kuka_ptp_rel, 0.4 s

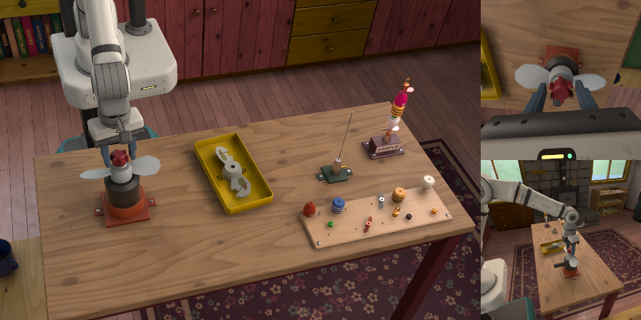R joints 6 24 95 -1 60 -13, 599 -74 187, 1 0 -100, 13 -99 0, 49. Torso joints 416. Camera 1519 -212 1176, -61 30 -73, 36 93 7

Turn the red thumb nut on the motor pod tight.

PTP_REL {A1 0.04, A2 0.05, A3 -0.02, A4 -0.03, A5 -0.09, A6 -47.88}
